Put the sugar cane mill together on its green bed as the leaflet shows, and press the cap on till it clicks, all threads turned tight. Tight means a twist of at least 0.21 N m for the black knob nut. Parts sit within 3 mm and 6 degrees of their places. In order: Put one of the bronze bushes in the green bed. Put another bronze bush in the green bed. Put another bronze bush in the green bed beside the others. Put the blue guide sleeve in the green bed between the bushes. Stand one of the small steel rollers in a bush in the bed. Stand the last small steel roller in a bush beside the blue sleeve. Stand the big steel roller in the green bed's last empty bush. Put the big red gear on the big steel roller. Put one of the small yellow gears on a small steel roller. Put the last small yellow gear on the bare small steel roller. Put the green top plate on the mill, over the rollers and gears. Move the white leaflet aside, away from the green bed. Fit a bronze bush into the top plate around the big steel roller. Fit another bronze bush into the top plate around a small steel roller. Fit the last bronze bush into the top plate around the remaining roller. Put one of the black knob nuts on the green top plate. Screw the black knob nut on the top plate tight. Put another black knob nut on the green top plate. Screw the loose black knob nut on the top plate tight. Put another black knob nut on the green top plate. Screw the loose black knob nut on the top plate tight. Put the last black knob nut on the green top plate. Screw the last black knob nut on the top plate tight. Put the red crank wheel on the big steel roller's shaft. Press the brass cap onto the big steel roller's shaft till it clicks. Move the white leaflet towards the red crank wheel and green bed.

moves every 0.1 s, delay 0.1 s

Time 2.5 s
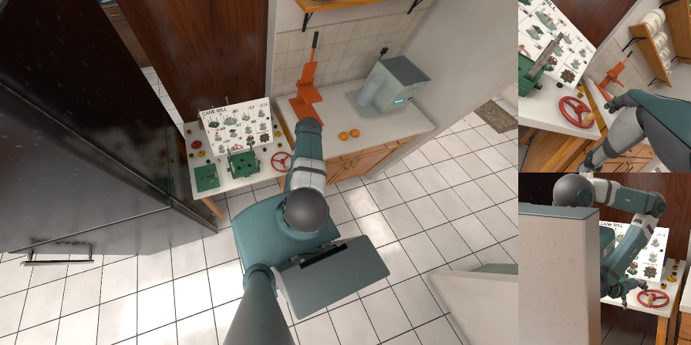C564 R541728346507588547522453585096t515488623i523605624m506606625e548632357

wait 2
Ri501500500
Ri502500500m501500500
Rm502500500
Rm502500500
hold
Ri501500500
hold
Rt500501500i501499500m500499500
R499497507499500502500t500511501i500485501m500488500
R497494519499500505500t500512501i500485501
R495489533498500508500t500515501i500487500m500488500
R493484544496501511500t500513500i500489500m500488500
R492478550494502513500t500513500i500488500m500488500
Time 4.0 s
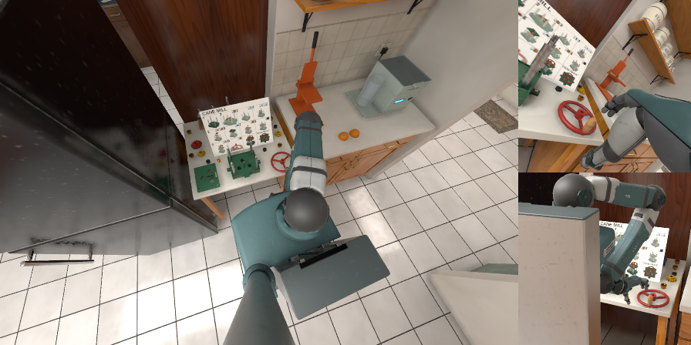C564 R540726353501589546525456586077t515500624i524590625m506595625e546623359

R491474550494502513500t500512500i500488500m500488500
R489469547493502511500t500505500i500495500m500490500
R488465544492502510500t500503500i500497500m500495500
R487462541491502510500t500503500m500496500
R487462540491502509500
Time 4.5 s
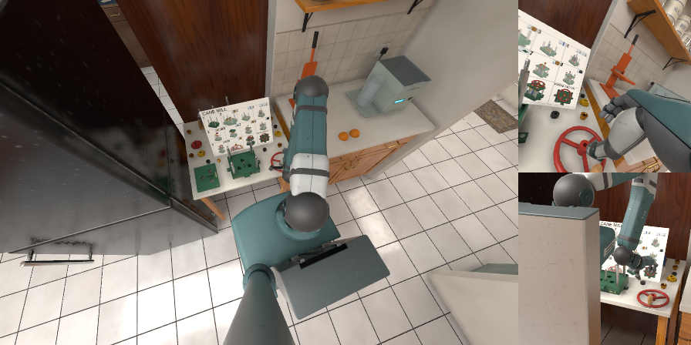C564 R534712378483592535536472589049t515514624i524578625m506578625e539588357

R488461540490503509500t500503500i500498500m500497500
R488461540490504509500t500509499i499495499m500495499
R488461540489505509500t500501500i500499500m501500500
R488461540488506509500i500501500m500501500
R489461540488507509500
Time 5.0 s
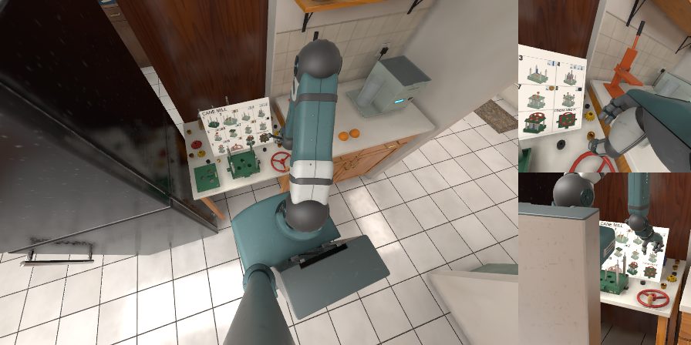C564 R527692398469593521544494589038t515521624i523574625m506574625e533560343

R489462540488507508500m500501500
R489463538488507507500
R489464537488508507500
R491469532490507506500
R492474526492506504500
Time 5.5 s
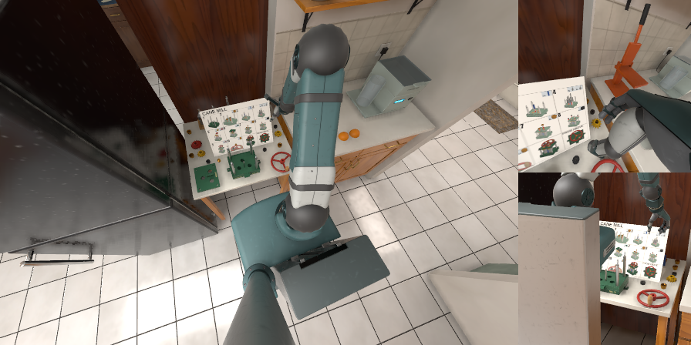C564 R521673418458590506555520581043t515518624i524576625m506576625e530551335

R495483517495504503500
hold
R500499502
R500500500500500500500
hold
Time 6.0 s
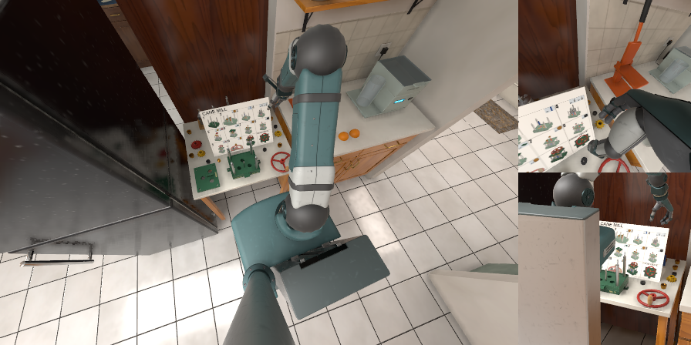C564 R518665425454589502559529576043t515518624i524576625m506576625e529551335

hold
B500500504
B500500516
B500500532
R499500499 B500500548
R498500499 B500500560
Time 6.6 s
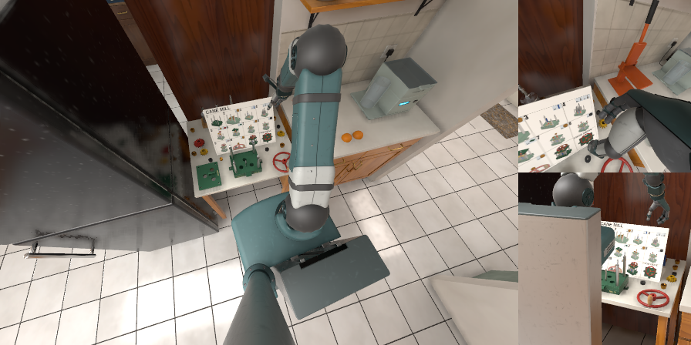C564 R518665425454589502559529576043t515518624i524576625m506576625e529552335

B500500569
R499500500 B500500574
B500500575
B500500572
B500500565
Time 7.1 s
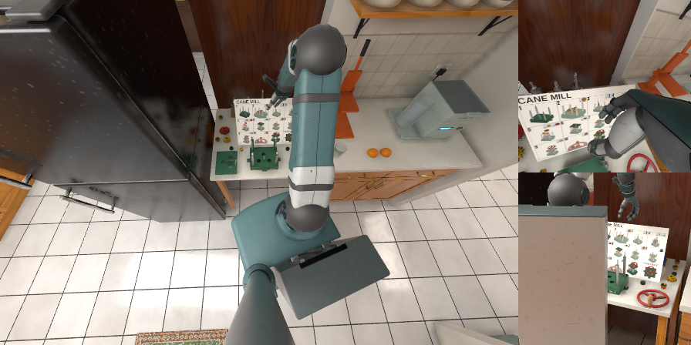C564 R518665425454589502559529576043t515518624i524576625m506576625e529551335

B500500556
R501500500 B500500542
B500500527
R501500500 B501500511
R502500500 B508500502
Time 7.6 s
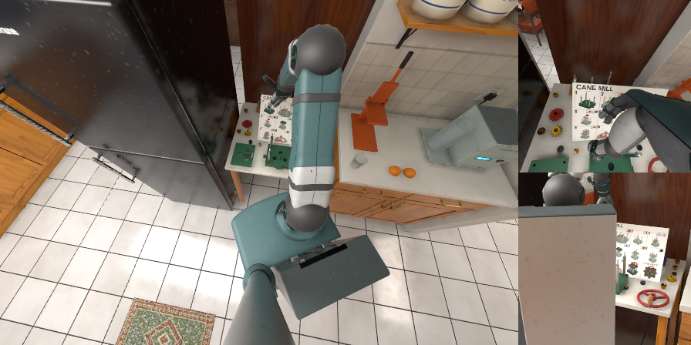C564 R518665425454589502559529576043t515518624i524576625m506576625e530551335

B520500498
B535500499
B547500500
B557500500
B563500500
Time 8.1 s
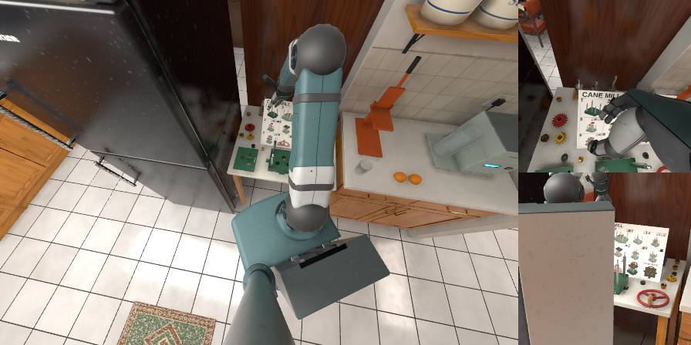C564 R518665425454589502559529576043t515518624i524576625m506576625e528551338

B566500501
B564500501
B561500501
B553500500
B543500500
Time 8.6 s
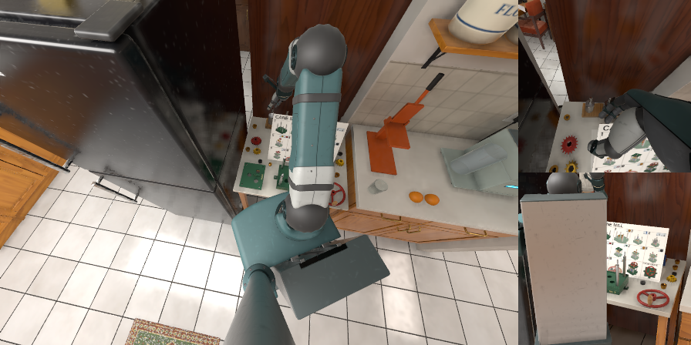C564 R519665425454589502559529576043t515518624i524576625m506576625e529551337

B530500500
B517500500
B505500497
B500500487
B499500473
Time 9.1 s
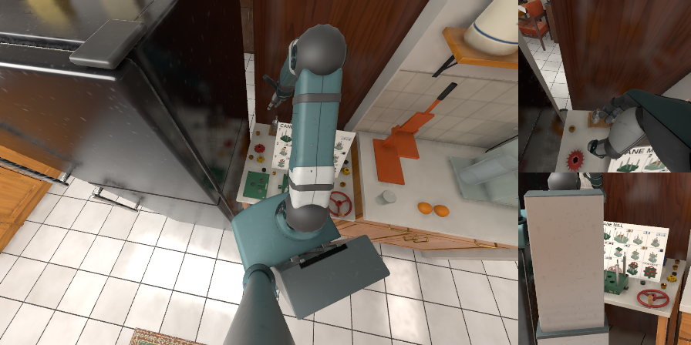C564 R519665425454589502559529576043t515518624i524576625m506576625e530551335

R501500501 B500500459
B500500448
R501500501 B500500438
B500500430
R502500499 B500500424
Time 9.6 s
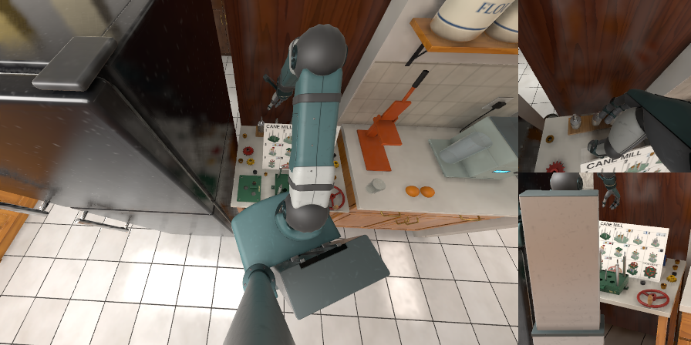C564 R519665425454589502559529576043t515518624i524576625m506576625e530552335

B500500421
B500500420
B500500422
B500500426
B500500432
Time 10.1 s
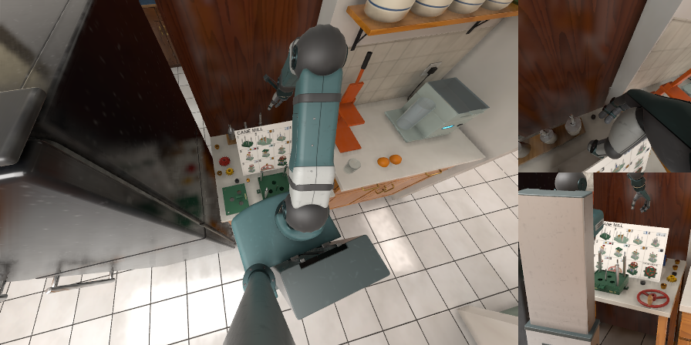C564 R519665425454589502559529576043t515518624i524576625m506576625e532552335

B500500441
B500500451
R499499500 B500500464
B500500477
R499500500 B500500490
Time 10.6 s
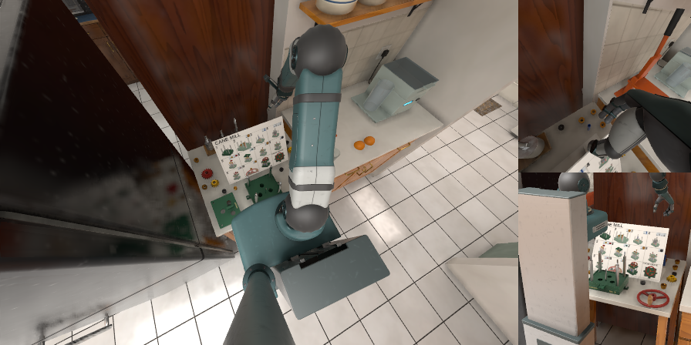C564 R519665425454589502559529576043t515518624i524576625m506576625e530552335

R499500500
hold
hold
hold
R488504497500496499500
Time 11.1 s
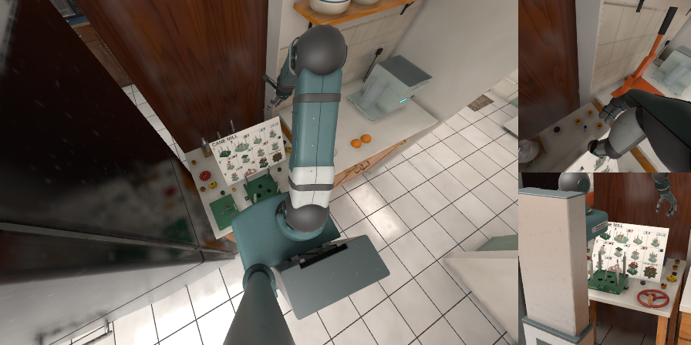C564 R518665425454589502559529576043t515518624i524576625m506576625e529552335

R474508494500491498500
R459512490501486497500
R449515488501483496500
R444516486501481496500
R444517486501481496500
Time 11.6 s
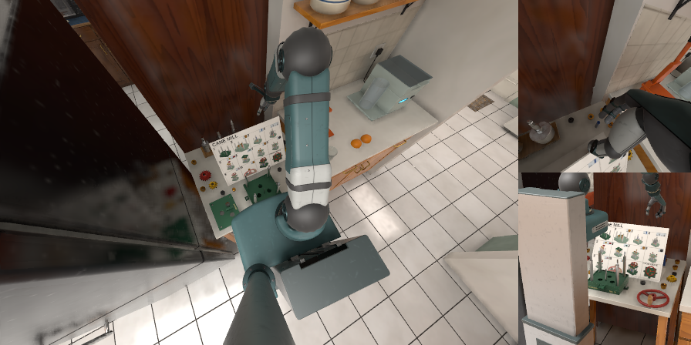C564 R501671421459591493543525587043t515518624i524576625m506576625e523553336

R444516486502481496500
R443517485502481496500
R442516485502481496500
R443517485502481496500
R443516485502481497500
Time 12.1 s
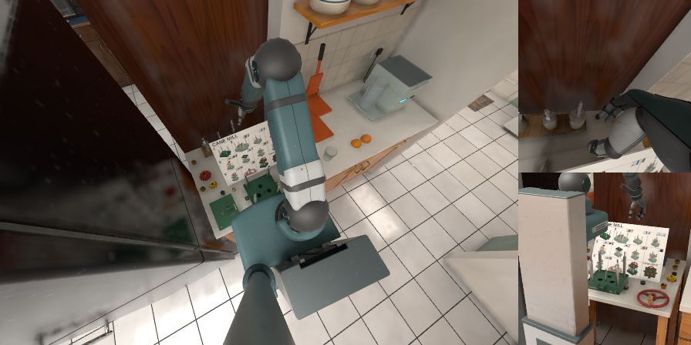C564 R473679413470594484512521597043t515518624i524576625m506576625e510558338

R443516484502482497500
R443517484502482497500
R443517484503482497500
R443517484503482497500
R443517483503482497500
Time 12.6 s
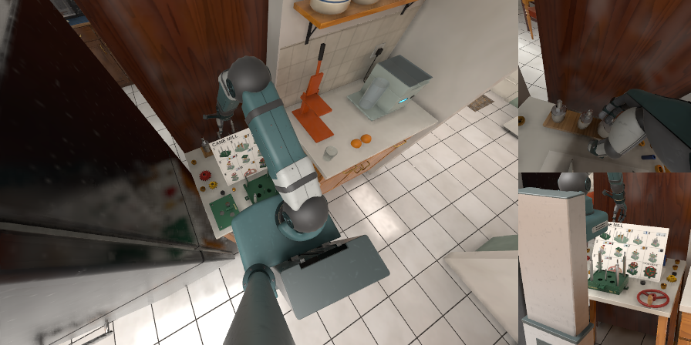C564 R445688406483596480481517597043t515518624i524576625m506576625e495567338

R444519483504482497500
R446522483504482497500
R451529484505482497500
R455536484506483498500
R461543485507483498500
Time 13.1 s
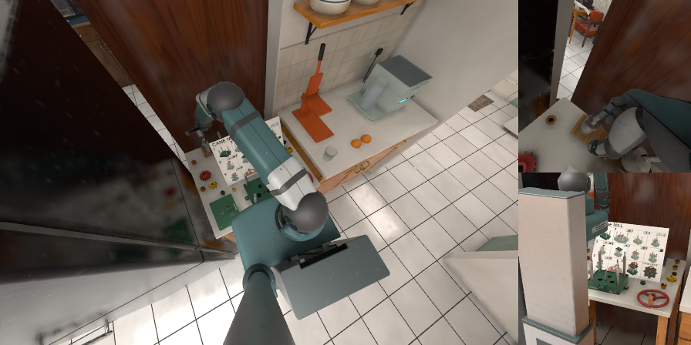C564 R419700398495598483452513587043t515518624i524576625m506576625e480581337

R466547486507484498500
R469549486507484498500
R471549487508485499500
R473546488508486499500
R476543489507488499500
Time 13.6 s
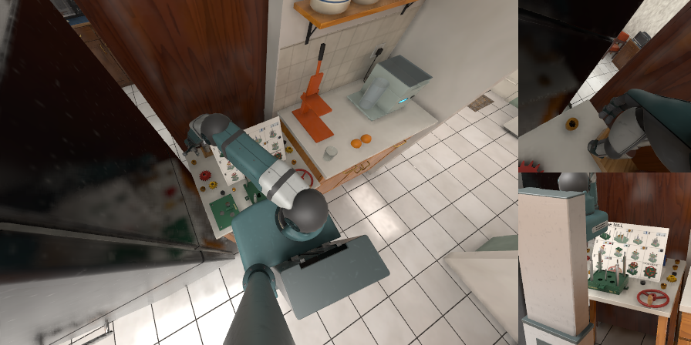C564 R402725391503600495429506570043t515518624i524576625m506576625e470605335

R481535491505490500500
R487528494504493500500
R493518497
R498511499
hold
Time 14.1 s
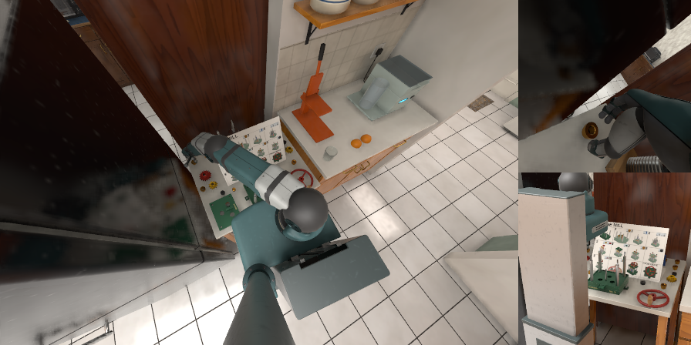C564 R395740388505600502420503561043t515518624i524576625m506576625e467626331

hold
R500500500
hold
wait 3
R498506500501499500500
R496512500
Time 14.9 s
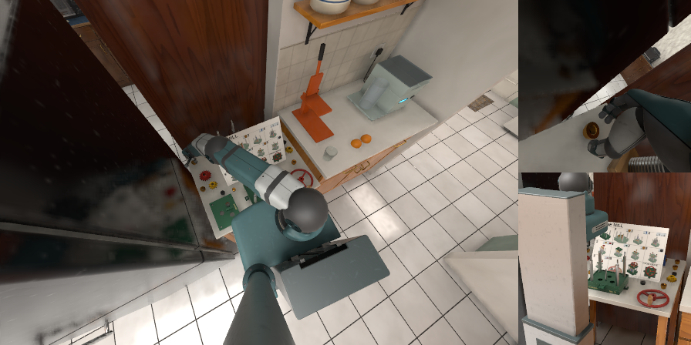C564 R394741388504600502420502560043t515518624i524576625m506576625e467628331

R496515500
R498513501500500500500
R500510500
R501506500
R500503500
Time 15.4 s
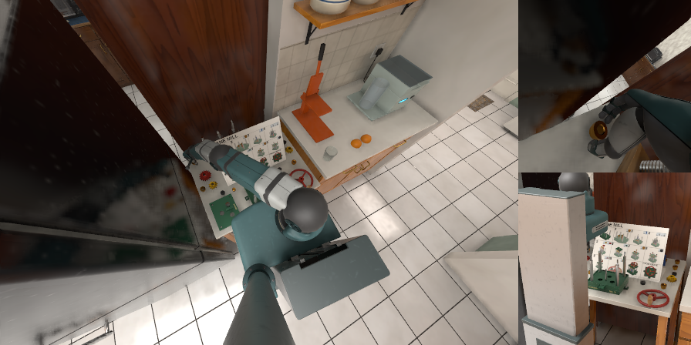C564 R394746388504600502420502560043t515518624i524576625m506576625e468636329

hold
R500500500
hold
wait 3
Rt500505500i500495500m500495500
hold
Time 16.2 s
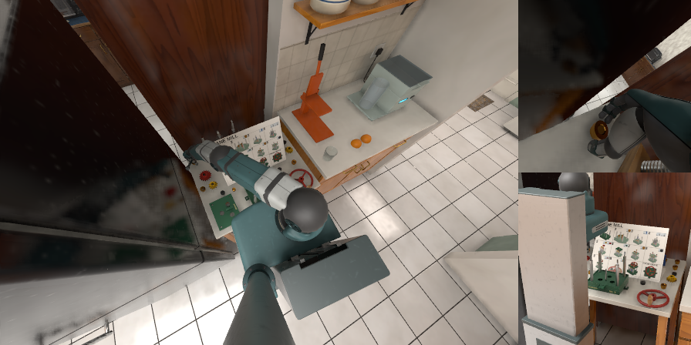C564 R394747388504600502420502560043t515518624i524576625m506576625e468637329

Rt500505500m500495500
Rt500504500i500495500m500495500
Rt500504500m500495500
Rt500504500i500495500m500495500
Rt500505500i500495500m500495500
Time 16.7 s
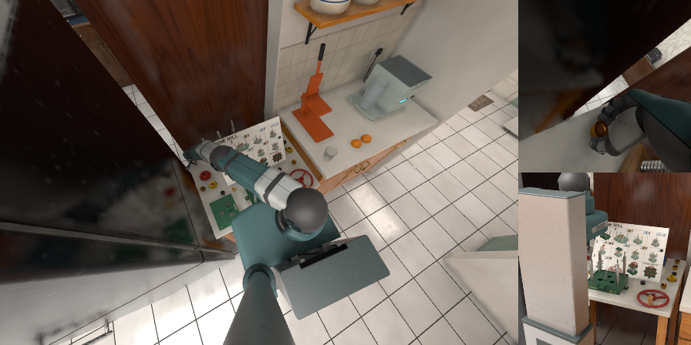C564 R394747388504600502420502560029t515524625i524568625m506568625e468637329

Rt500499500i500495500m500500499
Rt500503499i500499500m500498499
Rt500510497i499498499m500496498
Rt501517496i499496498m500493498
Rt501512497m500495498
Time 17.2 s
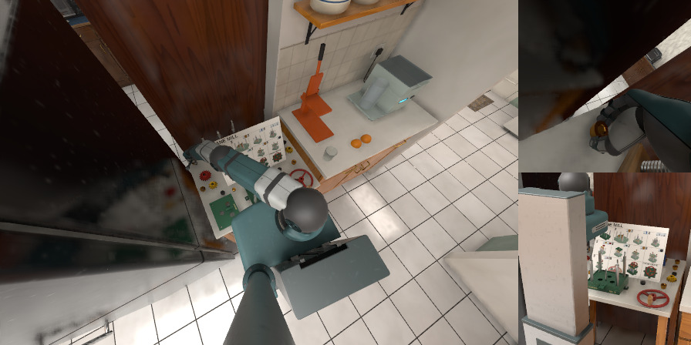C564 R394747388504600502420502560026t515526624i524566625m507567625e468637329

hold
Rm499494499
R500494500t501511498
R501482500i499495499m500494498
R506468499500501500500t501512498
